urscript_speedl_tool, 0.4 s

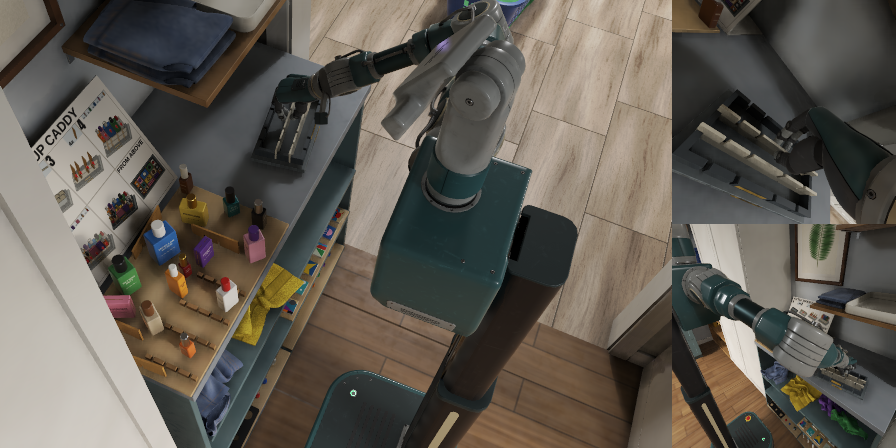R -34 1272 1121, -7 98 18, -96 -12 24, 3, tips 15 37 124, 25 55 126, 6 56 125, -10 42 59, -22 41 53. Base. Camera 1321, 5 84 54, 100 -6 0

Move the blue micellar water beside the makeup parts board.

speedl(in_tool([-0.006, 0.005, -0.041, 0.00, 0.00, 0.00]), a=5)
rq_move(230)
set_thumb([0.000, -0.005, 0.001])
set_index([-0.001, 0.012, 0.000])
set_middle([0.000, 0.006, 0.001])
set_ring([0.001, -0.003, 0.008])
set_little([-0.001, -0.002, 0.008])
set_base([0.000, 0.000, 0.000])
